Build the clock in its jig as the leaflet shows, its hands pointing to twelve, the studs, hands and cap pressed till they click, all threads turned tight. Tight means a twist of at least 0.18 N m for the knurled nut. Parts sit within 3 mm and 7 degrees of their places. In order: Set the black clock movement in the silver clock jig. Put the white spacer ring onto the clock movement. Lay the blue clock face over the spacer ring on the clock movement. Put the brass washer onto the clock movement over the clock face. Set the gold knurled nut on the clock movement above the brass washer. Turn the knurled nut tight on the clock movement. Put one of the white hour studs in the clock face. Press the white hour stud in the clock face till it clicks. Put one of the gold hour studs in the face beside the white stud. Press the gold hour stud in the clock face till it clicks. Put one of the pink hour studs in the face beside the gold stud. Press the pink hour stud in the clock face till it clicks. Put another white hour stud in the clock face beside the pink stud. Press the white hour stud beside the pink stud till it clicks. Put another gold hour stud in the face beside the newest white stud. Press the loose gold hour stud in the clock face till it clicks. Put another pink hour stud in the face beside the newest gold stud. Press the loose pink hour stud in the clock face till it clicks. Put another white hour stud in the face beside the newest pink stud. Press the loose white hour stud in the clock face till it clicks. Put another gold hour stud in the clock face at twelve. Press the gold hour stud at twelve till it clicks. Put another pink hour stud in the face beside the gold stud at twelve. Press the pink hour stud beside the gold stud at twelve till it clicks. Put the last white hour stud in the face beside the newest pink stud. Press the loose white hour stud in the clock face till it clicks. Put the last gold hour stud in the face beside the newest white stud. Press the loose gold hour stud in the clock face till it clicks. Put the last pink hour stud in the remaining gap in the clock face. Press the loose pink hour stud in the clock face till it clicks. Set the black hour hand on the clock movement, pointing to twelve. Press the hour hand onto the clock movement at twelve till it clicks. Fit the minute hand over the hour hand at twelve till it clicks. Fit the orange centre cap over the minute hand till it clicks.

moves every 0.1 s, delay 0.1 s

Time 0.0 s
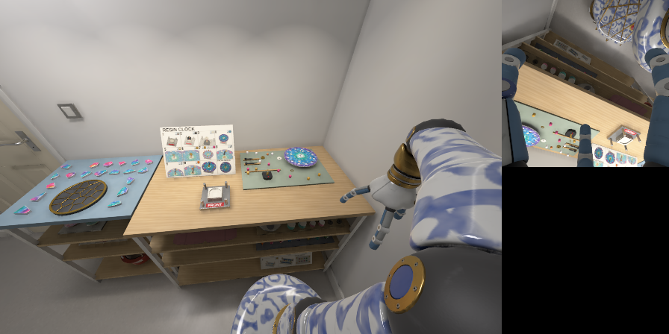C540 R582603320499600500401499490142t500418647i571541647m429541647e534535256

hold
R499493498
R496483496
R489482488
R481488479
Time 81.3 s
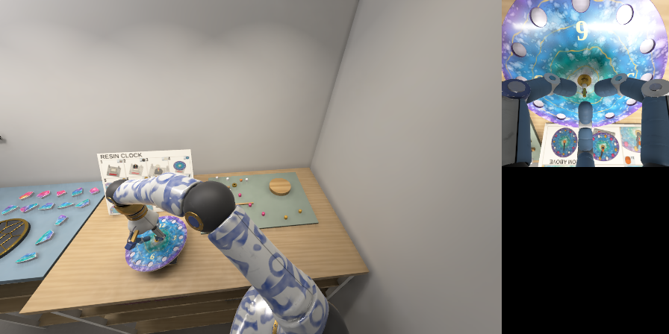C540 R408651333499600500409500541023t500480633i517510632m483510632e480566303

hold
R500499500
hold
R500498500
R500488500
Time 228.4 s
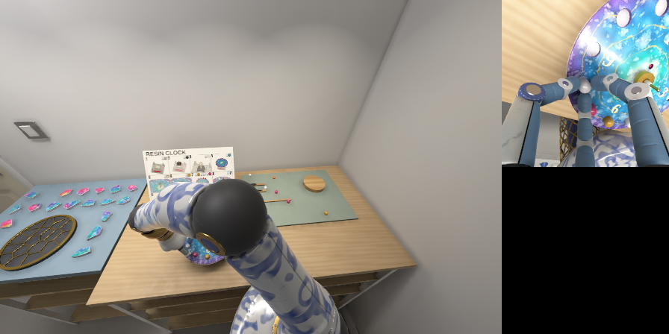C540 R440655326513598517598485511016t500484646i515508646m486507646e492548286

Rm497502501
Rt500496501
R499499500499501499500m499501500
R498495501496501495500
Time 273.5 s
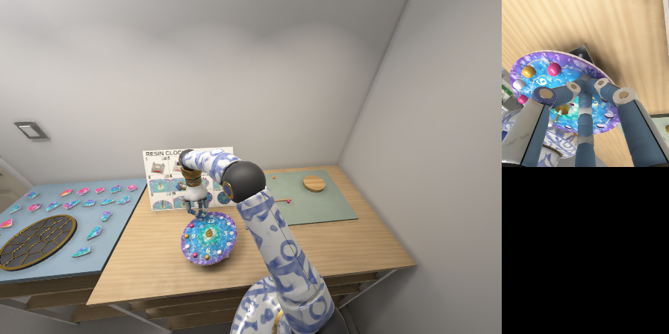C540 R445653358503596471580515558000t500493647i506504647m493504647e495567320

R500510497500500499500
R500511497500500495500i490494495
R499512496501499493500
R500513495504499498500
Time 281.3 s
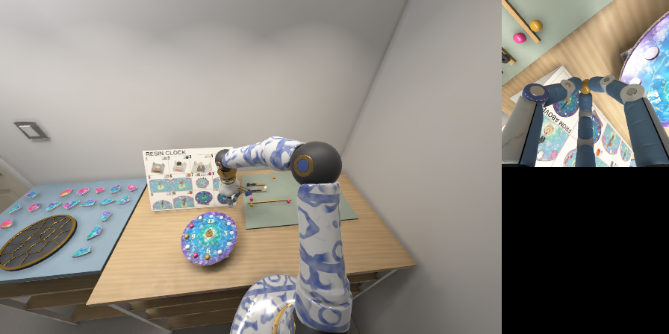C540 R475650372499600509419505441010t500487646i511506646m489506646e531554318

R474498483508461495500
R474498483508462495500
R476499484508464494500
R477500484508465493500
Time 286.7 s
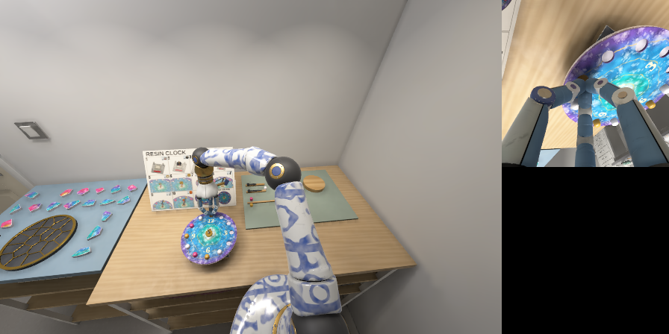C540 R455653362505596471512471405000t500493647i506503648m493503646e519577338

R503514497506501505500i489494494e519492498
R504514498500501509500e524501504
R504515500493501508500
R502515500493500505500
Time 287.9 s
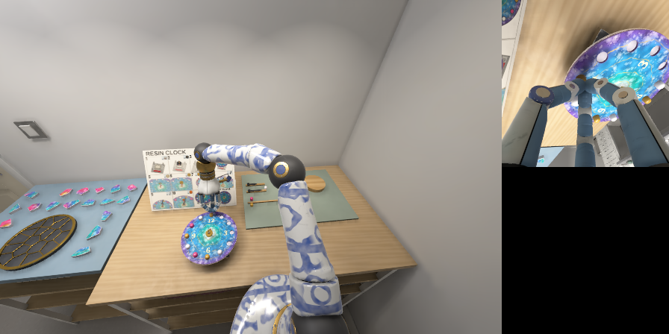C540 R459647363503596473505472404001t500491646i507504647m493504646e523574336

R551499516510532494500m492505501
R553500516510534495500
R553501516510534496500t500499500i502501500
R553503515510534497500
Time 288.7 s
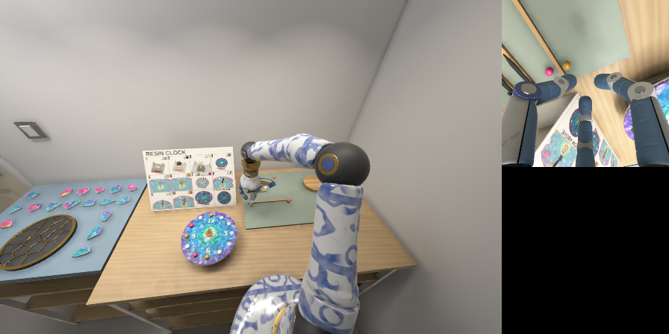C540 R501649377499600499421499439026t500479647i518511647m482510647e544553317

R551513515509534503500e514494487
R551514515509534504500e514497491
R551515515509533505500
R550515515509533507500
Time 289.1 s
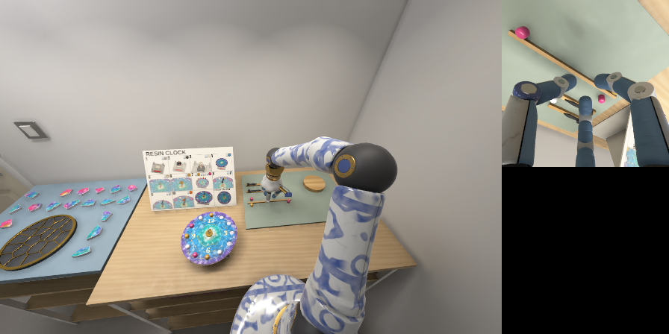C540 R523654384498599513401500486026t500479647i518511647m482510647e550550311

R551516515509534508500
R548515514508531508500
R529509508505519505500
hold
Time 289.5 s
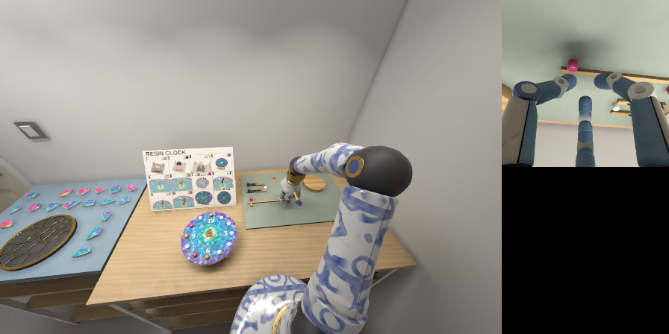C540 R544661390497596527407487533026t500479647i518511647m482510647e556551310

hold
hold
R500507498
R501514495
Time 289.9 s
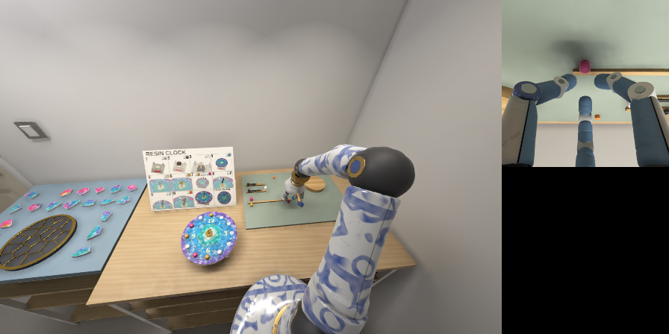C540 R547661391497596529409486539026t500479647i518511647m482510647e557551310

R501514496
R500511498
R499509500
R500508500
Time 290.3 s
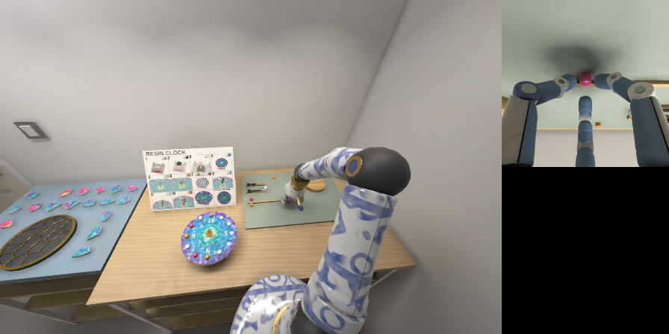C540 R547667390497596529409486539026t500479647i518511647m482510647e557553312

hold
R500501500
hold
Rt500506500i495497500m505497500
hold
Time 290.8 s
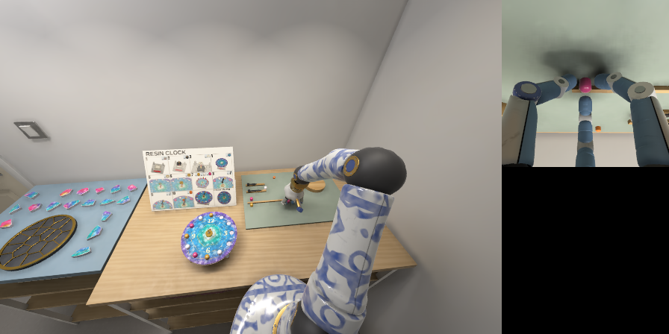C540 R547669390497596529409486539026t500479647i518511647m482510647e557554313

Rt500506500m505497500
Rt500506500i495497500m505497500
Rt500505500i495497500m505497500
Rt500501500i495497500m501499500
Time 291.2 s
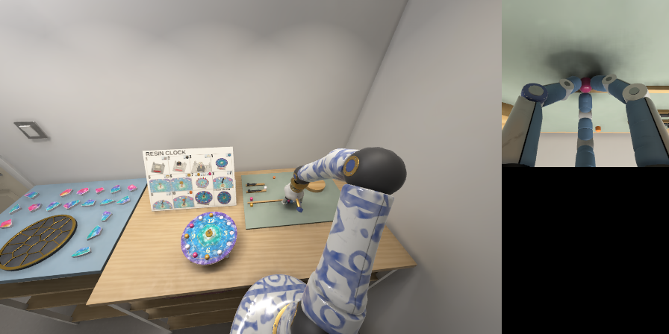C540 R547669390497596529409486539013t500486647i513508647m487507647e557554313

Rt500504498i496498497m505497497
Rt500508496i491495494m510494494
Rt500511494i488493492m514493492
Rt500508496i491494495m511494494
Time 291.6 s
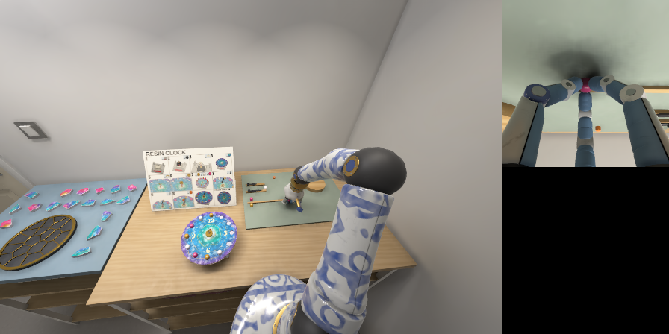C540 R547669390497596529409486539010t500488647i511507647m488507647e557554313

hold
hold
R497487499500499500500
R491475497500496500500
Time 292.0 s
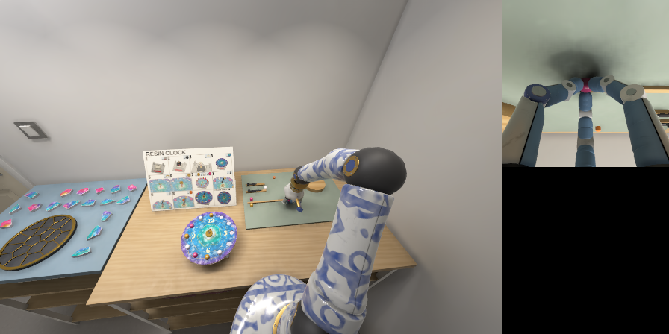C540 R547669390497596529409486539009t500488647i511507647m489507647e557554313

R479473491497484497500
R465478487495472495500t500505498i494497497m506497497
R457483485494465495500t500498502i502502503m498501503
R453484483494462496500t500501502i499500503m500500503
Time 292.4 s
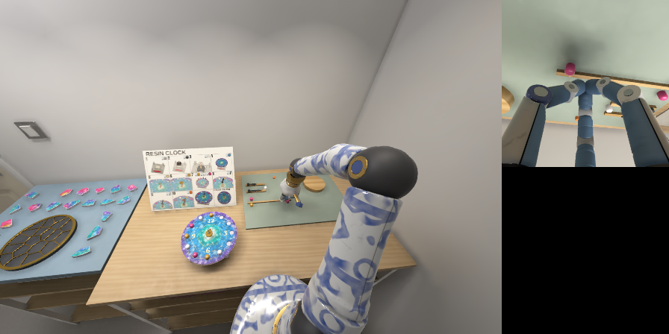C540 R536658386494597523401491512000t500492645i507504644m494504644e555549307

R451485482494461497500t500502501i498499501m501499501
R450487482495461498500t500505500i495497500m504498500
R453490483496464500500t500504498i494497497m506496497
R471494489497477501500t500505498i494497497
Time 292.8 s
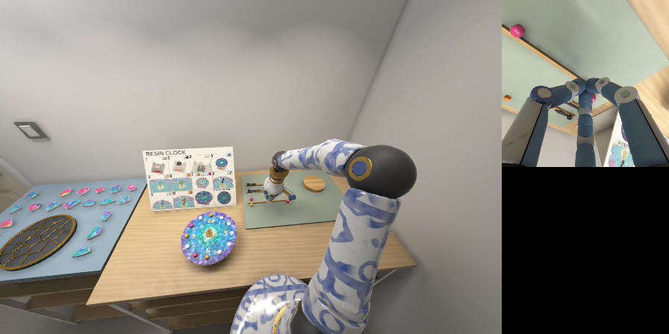C540 R518653379490599513407495464000t500492647i507504647m493504647e554549308

Ri494496496m506496496
R499500500t500505498m506496497
hold
R500499500
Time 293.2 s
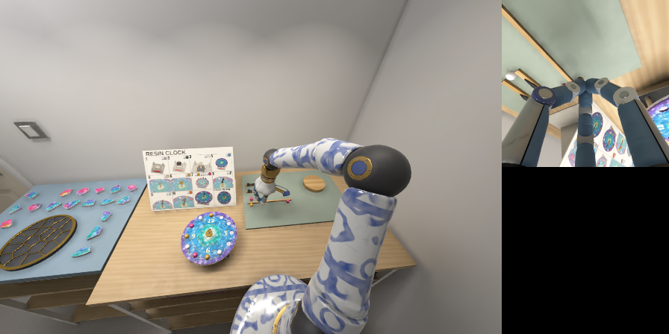C540 R511651376487599508416493446000t500493647i507504647m494504647e554550309

R504491501500502500500t500502498i497498497m503498497
R509483503501505500500t500494499i504503499m496503499
R521489508502515500500t500488499i510506499m489506499
R534502513502526500500t500488500i511506500m489506500
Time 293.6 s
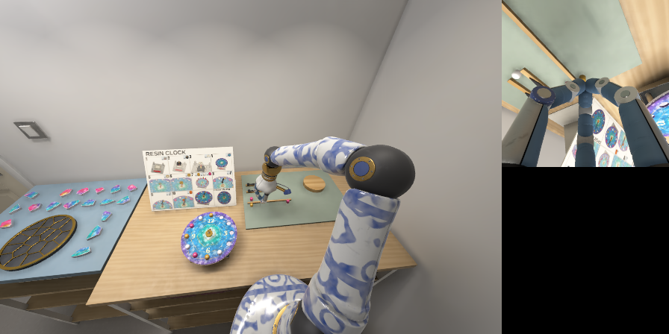C540 R512648376487599509415494448001t500491647i507504647m493504646e554549307

R540512516503531501500
R540516516504531502500
R540519515504531502500
R540521515505532503500
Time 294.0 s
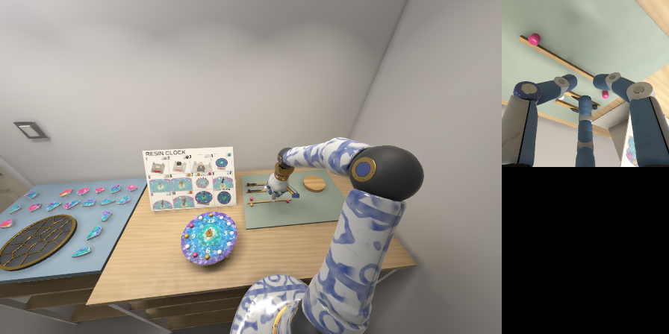C540 R528651383491598517401493487024t500480647i518510646m483510646e555548306

R539522515506532504500
R538522514506530504500
R525515509504520503500
R510506503
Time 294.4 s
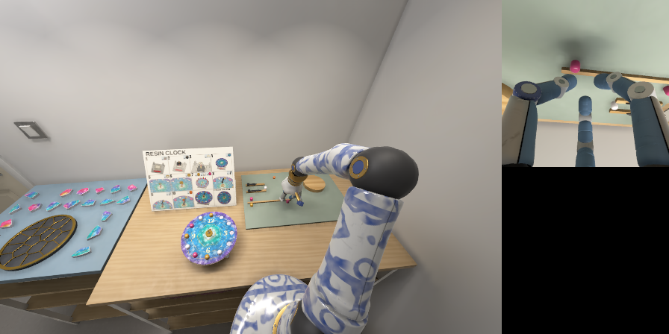C540 R545660390496596527406487532025t500479647i518510647m482510647e556551309

hold
hold
R498507500
R497514500
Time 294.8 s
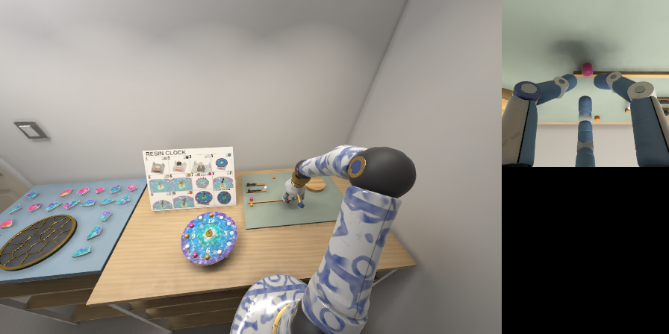C540 R547662390497596529409485538025t500479647i518510647m482510647e557551310

R498514500
R499510499
R500508499
R500508500
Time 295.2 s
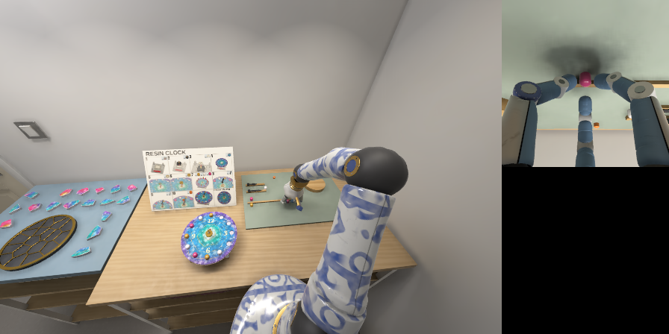C540 R547667390497596529409485538025t500479647i518510647m482510647e556553312

hold
R500502500
hold
R500500500t500505500i496498500m504498500
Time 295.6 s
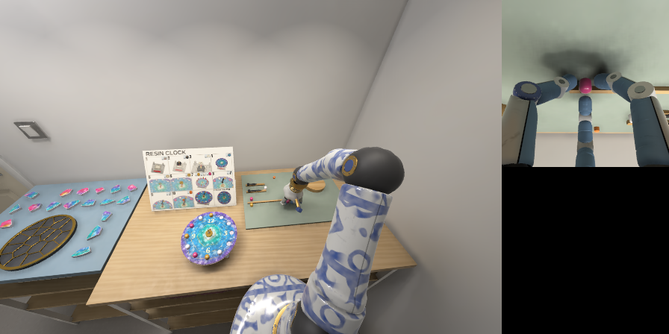C540 R547669390497596529409485538025t500480647i518510647m482510647e556554314

hold
Rt500505500i496498500m504498500
R500500500500501500500t500505500i495498500m504498500
Rt500505500i495498500m504498500
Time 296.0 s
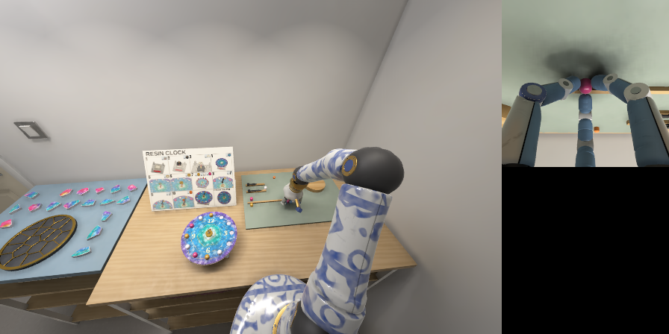C540 R547669390497596529409485538016t500485647i515508647m486508647e556554314

Rt500505500i495497500m504497500
Rt500503499i496497498m504498498
Rt500506496i491494494m509495494
Rt500510494i486492491m514492491
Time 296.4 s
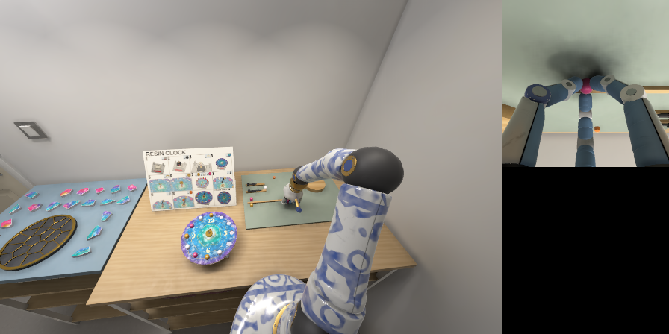C540 R547669390497596529409485539012t500487647i513507648m487507647e556554314

Rt500510494
hold
hold
R497486499500499500500
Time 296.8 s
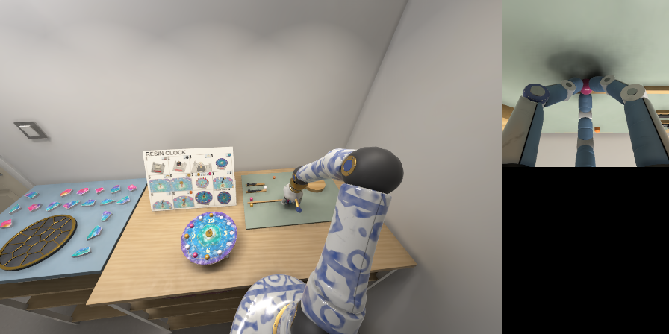C540 R547669390497596529409485539010t500488646i512507646m488507646e556554314

R492474497499496499500
R478473492497484497500
R465479487495471496500
R457482484494465495500
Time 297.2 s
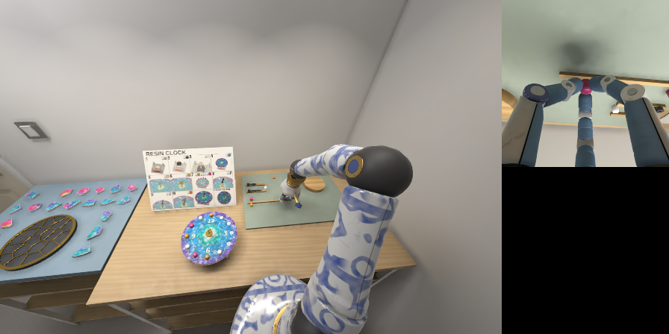C540 R540660388495596526404489524010t500488646i512507646m488507646e555551310

R453484483494463496500
R451486482494461497500
R452487482495461499500
R450489481496461500500
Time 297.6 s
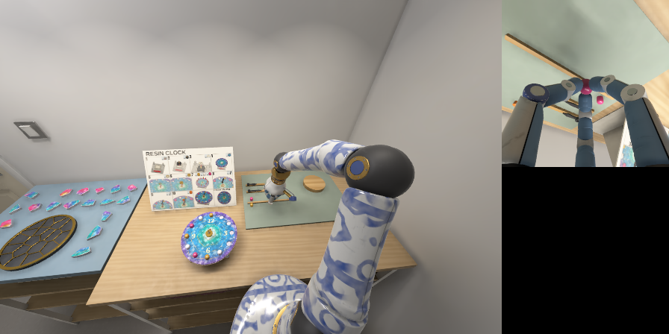C540 R520654380490599514405495470010t500488646i512507646m488507646e554549308

R450491481496461501500
R450493482496461502500e503512517
R449495481497461503500
R450497481498462505500
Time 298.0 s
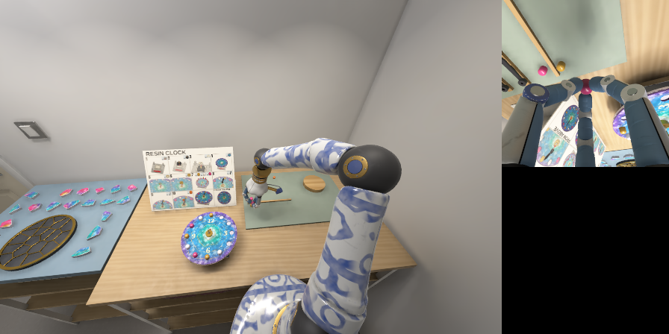C540 R499650372485599501436491424010t500488646i512507646m488507646e553552312

R449498481498462506500
R451499482499463507500
R452501482499464508500
R461506485499471507500
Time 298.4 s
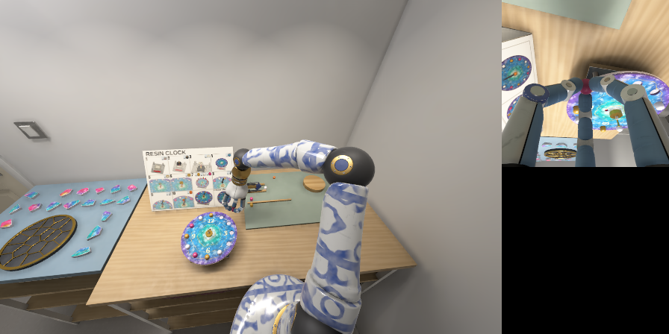C540 R477650363480597489488486402010t500488646i512507646m488507646e551559322

R473510490500480506500
R485508494500489504500
hold
hold
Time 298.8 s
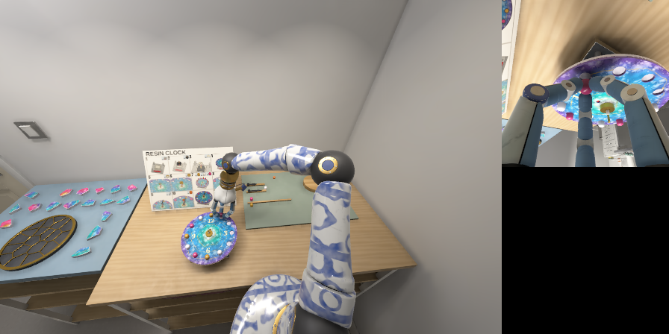C540 R467653359477596482515485402010t500488646i512507646m488507646e548567330

hold
hold
R501503501
R501506501
R500506501
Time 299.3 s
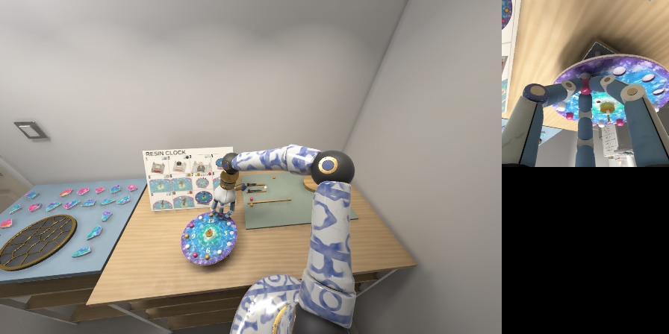C540 R468653359477596482514485402010t500488646i512507646m488507646e548567330

R500505500
hold
hold
R500500498
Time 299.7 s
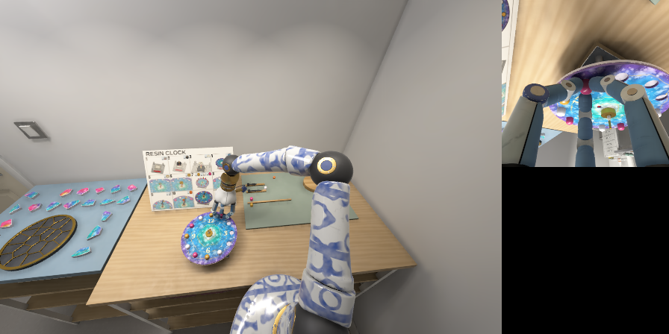C540 R468655359477596482514485402010t500488646i512507646m488507646e548568331

R500500497
hold
hold
Rt500507496i490494494m510495495
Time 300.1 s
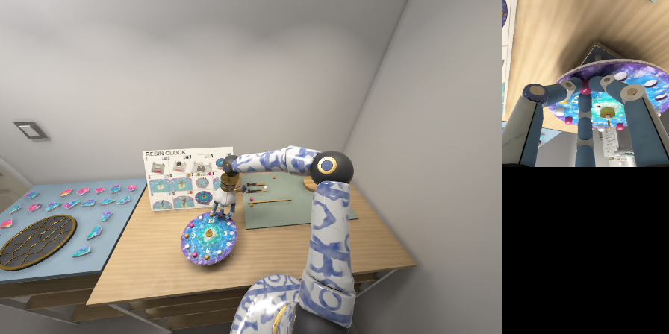C540 R468655359477596482514485402010t500488646i512507646m488506646e548568331

Rt500502499i497498498m503498498
Rt500499500i501500500m499500500
Rt500499500i501501500m499501500
Rt500498500i501501500m499501500
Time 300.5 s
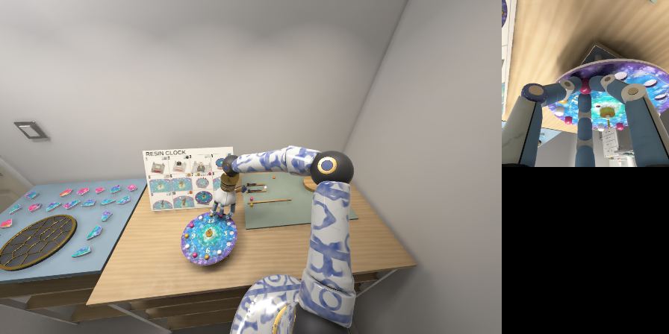C540 R468655359477596482514485402013t500486646i513507646m487507646e548568331

Rt500498500i502502500m498501500
Rt500495500i505503500m496503500
Rt500494500i505503500
Rt500493500m498502500
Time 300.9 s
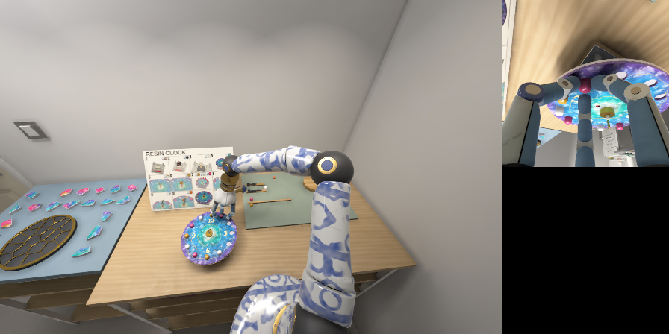C540 R468655359477596482514485402019t500483646i515509646m484509646e548567331

Rt500494501i503502501
R500500500500500499500
R499496502497499493500t500498501i501500500m502499499
R498492504494498486500t500508497i488493494m512493494
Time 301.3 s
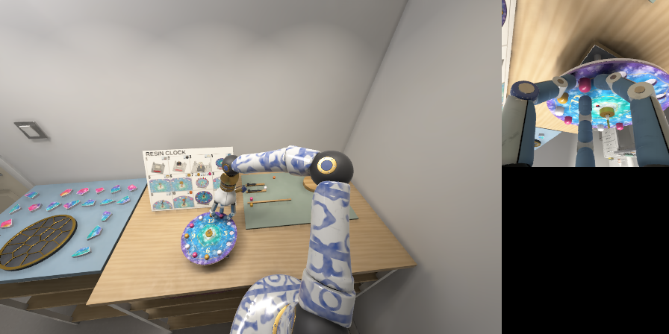C540 R468655359478596482514485402026t500478646i518511646m483510646e547567331

R496493505492498482500t500524488i471483481m528484481
R496496505492498482500t500535476i461477463m538478463
R498498503496498488500t500495504i507504506m493504506
R500499501499499495500t500496503i500502503m499502503
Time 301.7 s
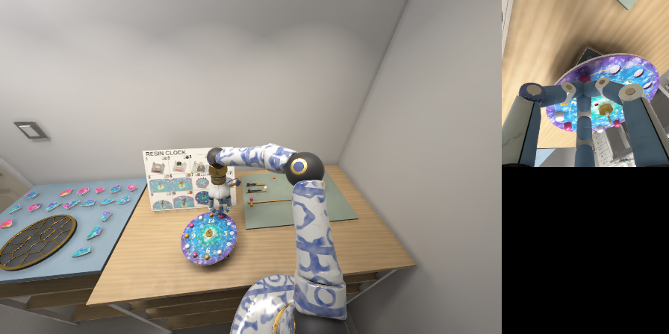C540 R467652360502596471512471405000t500492640i505501639m495501639e533571335

Rt500512494i482492488m517492489
R500500500t500498503i503503504m497503504
Rt500498504i503503505m497503505
Ri502502504m498503504
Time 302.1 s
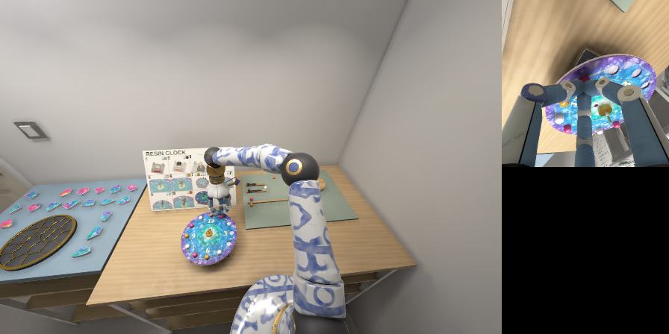C540 R467652360504596471512471405002t500489644i507503644m493503644e531572335

Rt500503501i498499501m502500501
Rt500504500i496498500m504498500
Rt500505500i496498500
Rt500505500i496498500m504498500
